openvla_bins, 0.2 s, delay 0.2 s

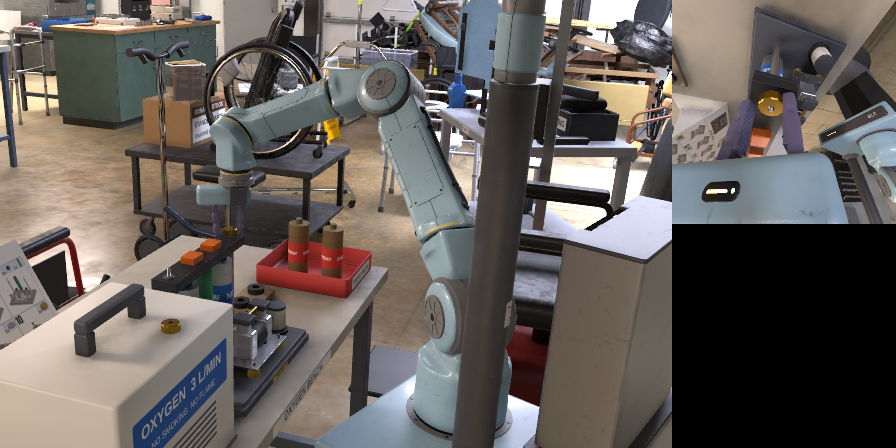R -200 7 1485, -4 95 31, 98 -3 19, 34. Base. Camera 735, 4 -95 -32

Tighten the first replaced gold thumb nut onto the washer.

128 128 128 128 128 128 0 128 128 128
